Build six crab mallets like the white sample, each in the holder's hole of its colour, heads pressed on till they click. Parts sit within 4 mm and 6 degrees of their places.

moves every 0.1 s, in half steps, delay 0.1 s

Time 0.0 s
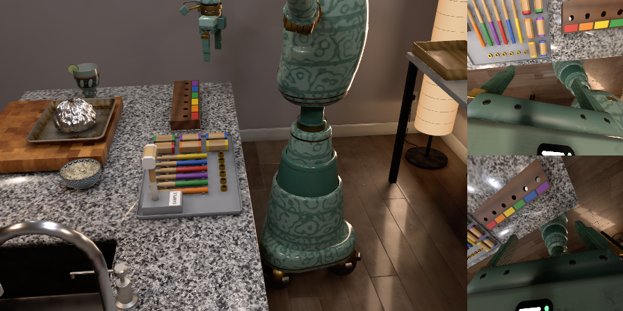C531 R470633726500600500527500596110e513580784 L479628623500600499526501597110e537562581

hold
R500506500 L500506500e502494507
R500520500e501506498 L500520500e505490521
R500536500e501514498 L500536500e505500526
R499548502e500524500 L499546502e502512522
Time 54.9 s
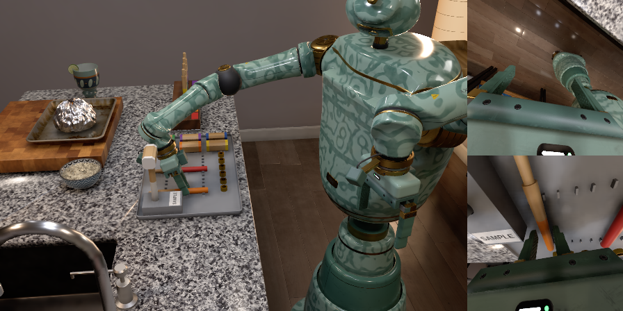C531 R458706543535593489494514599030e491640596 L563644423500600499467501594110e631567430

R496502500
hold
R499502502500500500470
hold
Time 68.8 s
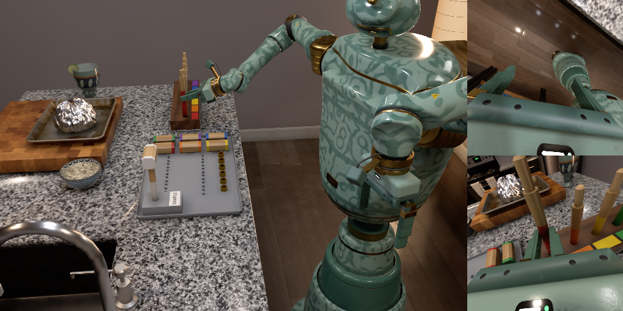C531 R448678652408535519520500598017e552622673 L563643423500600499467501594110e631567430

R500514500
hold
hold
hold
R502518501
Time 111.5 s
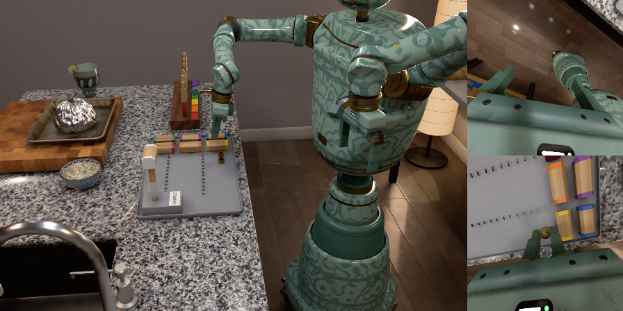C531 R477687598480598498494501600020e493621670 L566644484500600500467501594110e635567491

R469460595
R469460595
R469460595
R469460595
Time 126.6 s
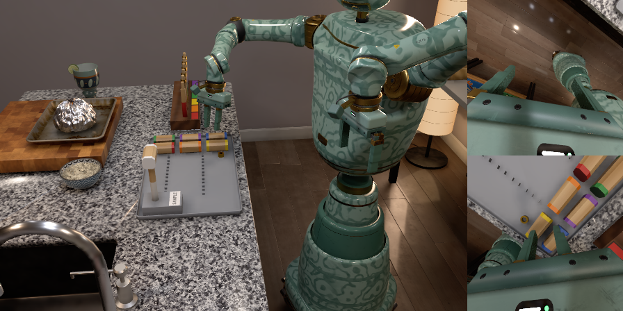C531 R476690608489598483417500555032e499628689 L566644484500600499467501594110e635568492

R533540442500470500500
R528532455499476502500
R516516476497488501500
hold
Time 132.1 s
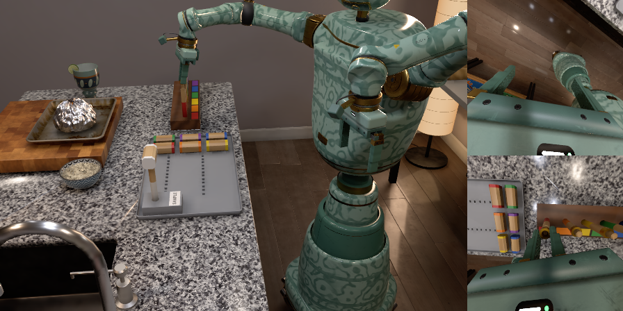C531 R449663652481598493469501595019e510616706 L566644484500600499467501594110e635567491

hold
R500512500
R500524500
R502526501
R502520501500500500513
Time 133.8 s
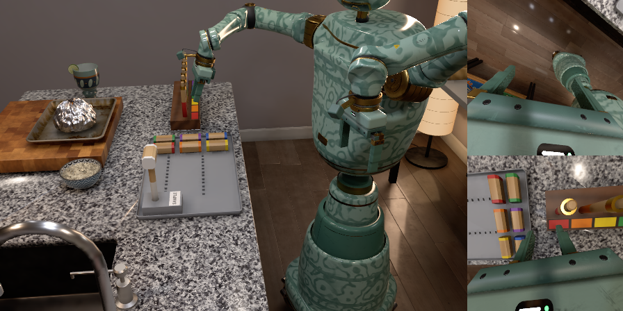C531 R459677641469595494479499598042e512620709 L566644484500600499467501594110e635568491

R487562418495516519500
R484560421495516519500
R486552432495512518500
R489542446497510514500
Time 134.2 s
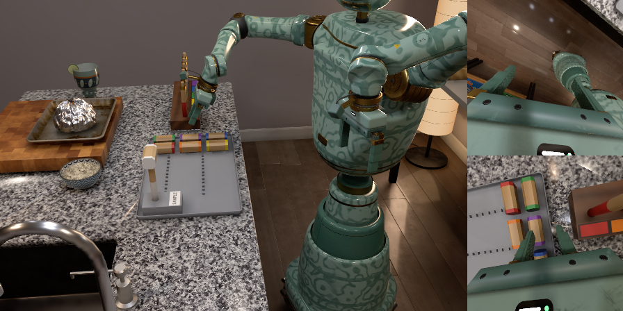C531 R457689626457590496490499599042e502626695 L566643484500600499467501594110e635568492

R493522469498506510500
R497506490
hold
hold
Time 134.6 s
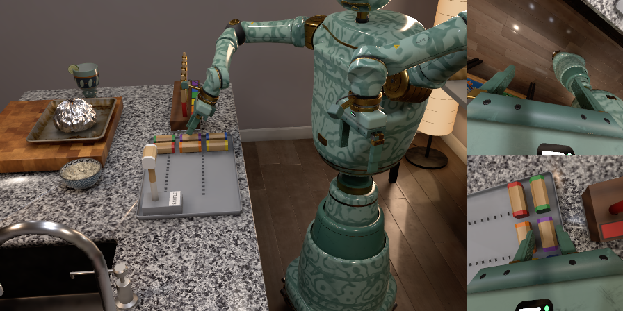C531 R455695619450587497495500600042e499630688 L566644484500600499467501594110e635568492

hold
hold
R502526501
R501552503
R499554502
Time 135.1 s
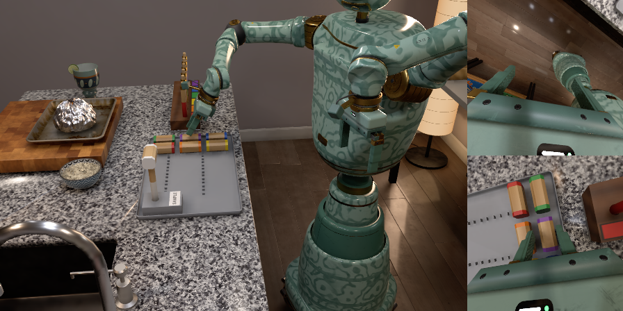C531 R455697619450587497494500600042e499631688 L566644484500600499467501594110e635568492

R500542500
R502522501
R502506501
hold
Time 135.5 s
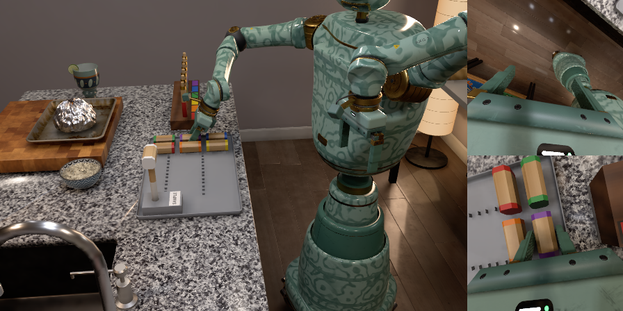C531 R455706619450587497494500600042e499636687 L566644484500600499467501594110e635568492

R500500500500500500460
R500498500500500500460
R502498501500500500460
hold
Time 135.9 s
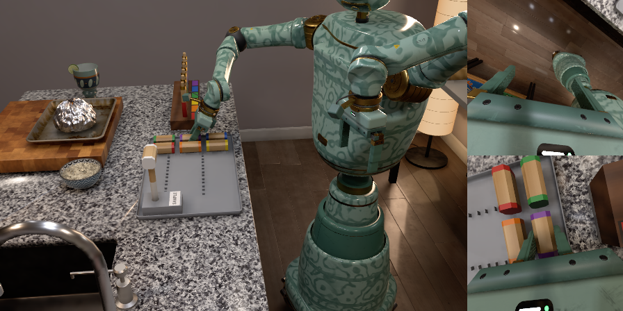C531 R455706619450587497494500600033e499636687 L566644484500600499467501594110e635568492

R500494500
R500470500
R501440503
R510422519
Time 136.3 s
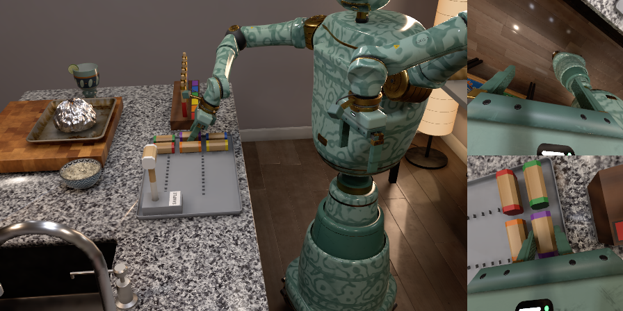C531 R455704619450587497494500600034e499635687 L566644484500600499467501594110e635568492

R520420538e519456546
R528430560e531456564
R532442577
R531450587
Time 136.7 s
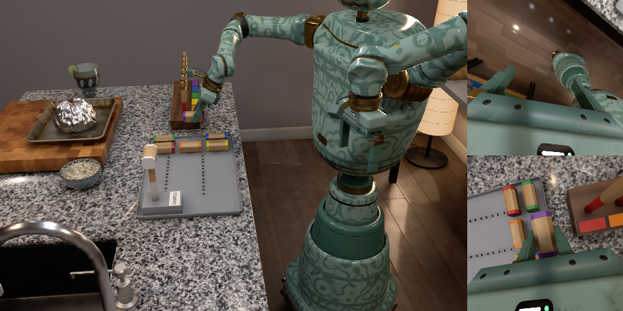C531 R460686629450587497494500600034e503626697 L566644484500600500467501594110e635567491

R527454590
R524460593
R521462596
R516464598
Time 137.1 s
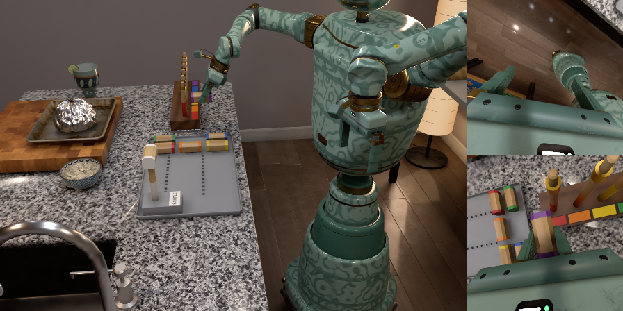C531 R465677648450587497494500600034e517622714 L566644484500600500467501594110e635568492

R510466601
R504466600
R500468599
R496470599
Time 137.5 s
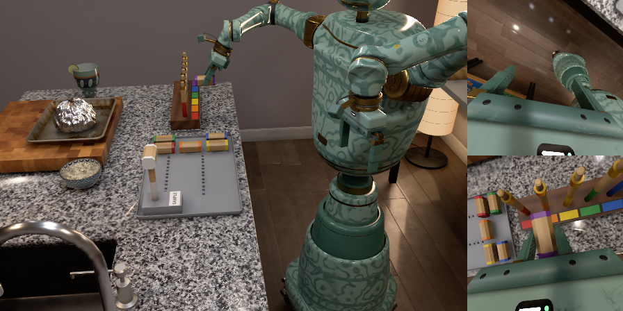C531 R467669669450587497494501600034e536622727 L566644484500600499467501594110e635568492

R491470600
R487470600
R483472599
R478472596e525508508
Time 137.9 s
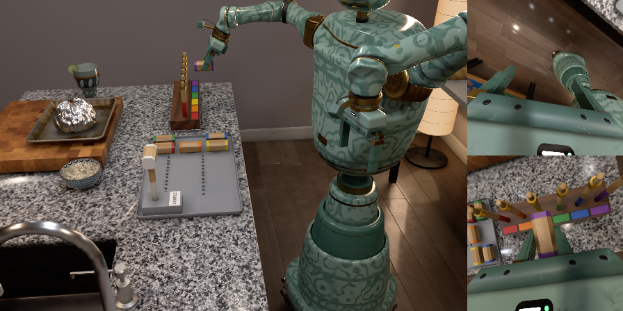C531 R465663691450587497494501600034e551623732 L566644484500600499467501594110e635568492

R471472596e509510504
R466474594
R462476593
R458476591
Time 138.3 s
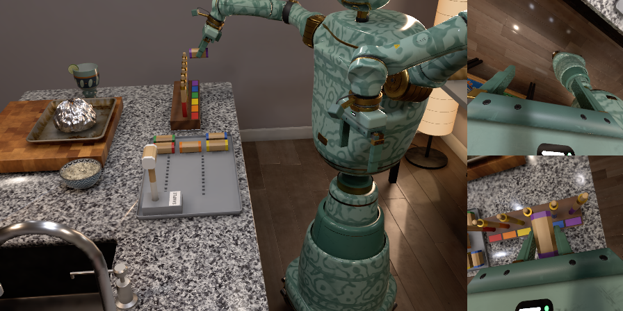C531 R459657712450587496494501600034e554624733 L566643484500600499467501594110e635568491

R454476585
R455480571
R462484554
R478490530
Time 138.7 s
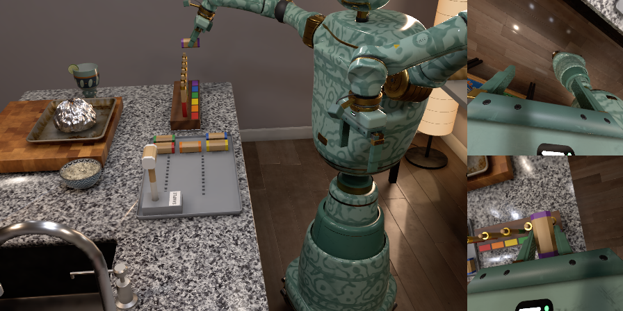C531 R451653727450587496494501600034e548622732 L566644484500600499467501594110e635568491

hold
R500498500501500498500
R501500498501500498500
hold
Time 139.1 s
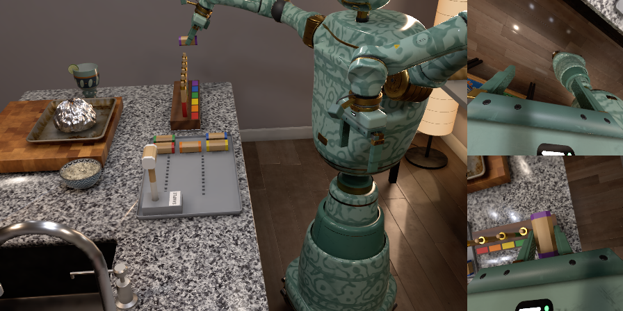C531 R448652731451587497494501600034e545621731 L566643484500600499467501594110e635568491

hold
R487514499
R475530499
R475532499
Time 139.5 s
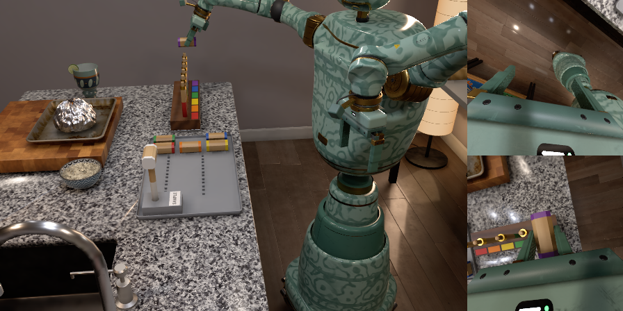C531 R446654731451587497494500600034e544621730 L566643484500600499467501594110e635568491

R486528499
R494526498
R500524500
R502516501
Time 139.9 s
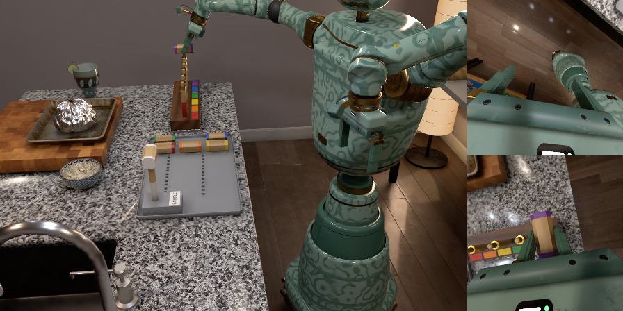C531 R443661731451587497494500600034e541621729 L566643484500600499467501594110e635568491

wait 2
R500502500500500500500
hold
R500504500
R500516500
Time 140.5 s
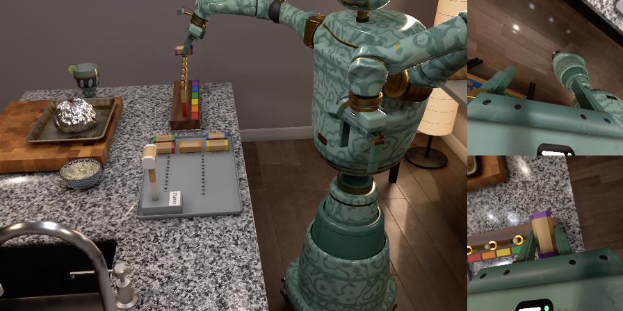C531 R443662731450586497494500600034e542622730 L566644484500600499467501594110e635568491

R499530502
R501532503
R503534503
R501528503
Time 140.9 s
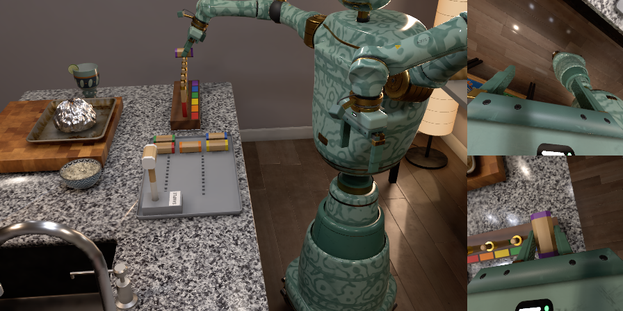C531 R443664731449586497494500600034e543622730 L567644484500600500467500594110e635568491

hold
R498516506
R498504506
R499494504
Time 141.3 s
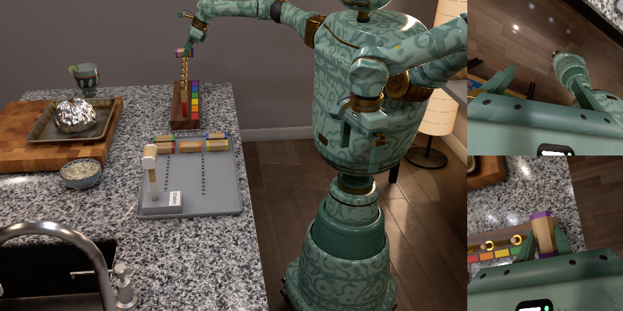C531 R443664731449586497494500600034e543622730 L566644484500600500467500594110e635568491

R499488502
R500486500
hold
hold
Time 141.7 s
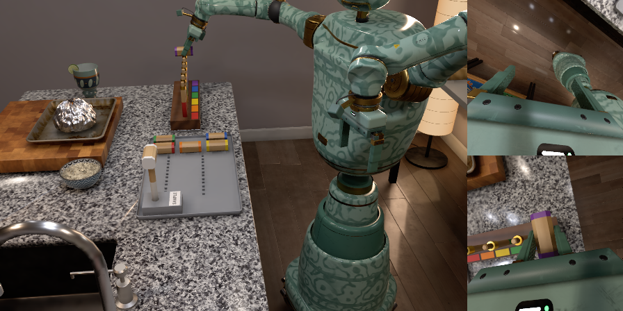C531 R443663731450587497494500600034e542622730 L566643484500600499467501594110e635568492

hold
R500506500
R503510499502500501510
R503508499500500500508
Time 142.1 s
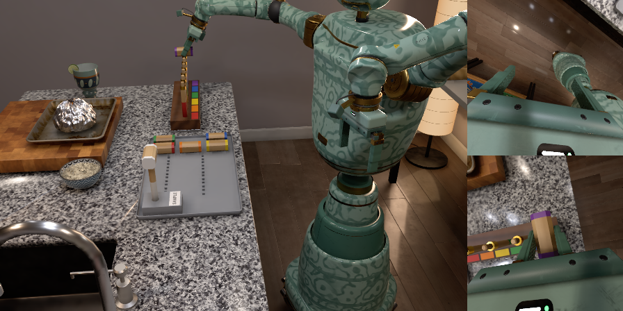C531 R443664731450587497494500600034e542622730 L566643484500600499467501594110e635568491

R500502500500500500500
hold
R502494501
R513472501
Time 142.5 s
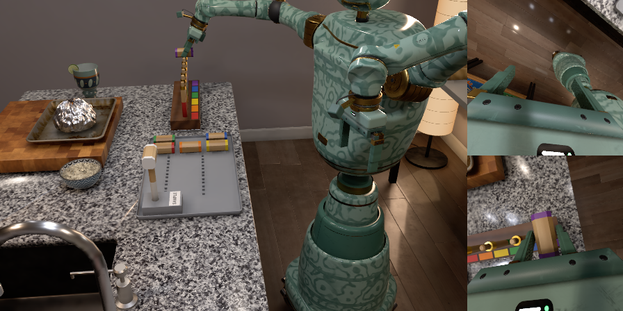C531 R443665731450587497494500600042e542622730 L566643484500600499467501594110e635568491

R522446498
R527440485
R528450466
R522474438e509504505
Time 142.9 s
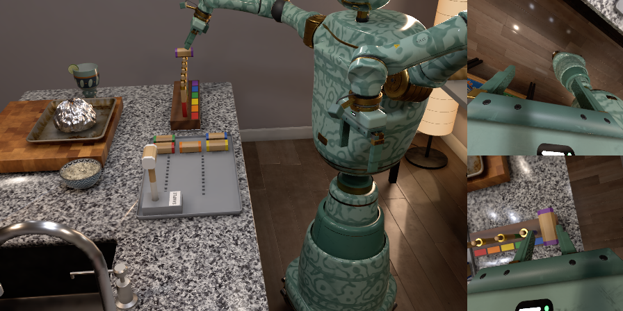C531 R447655730450587497494500600042e545621731 L566643484500600499467501594110e635568491

R517500412e503506503
R513520400e497504501
R513528400e492500499
R517532401e489498496
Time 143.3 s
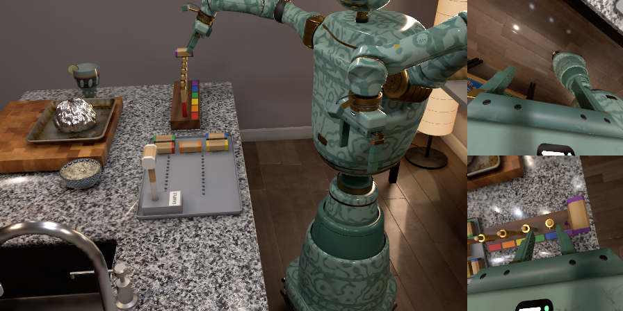C531 R451654713450587498494499600042e546622731 L566643484500600499467501594110e635568492

R518534404e483498493
R518538404
R518538404
R519538407
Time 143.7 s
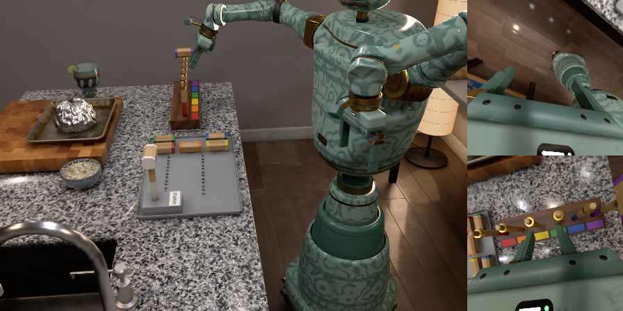C531 R455663689450587498495499600042e543622730 L566644484500600499467501594110e635568492

R523540408
R525542407
R525540407
R527540408e444500468
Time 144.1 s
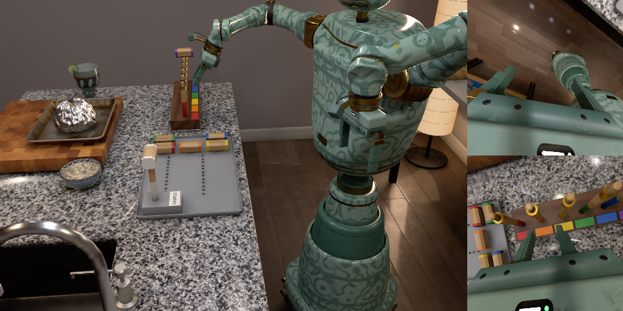C531 R459671669450587498494499600042e534622726 L566643484500600499467501594110e635568492

R528542410e444500463
R528540410e441504458
R533544410e438508450
R534542412
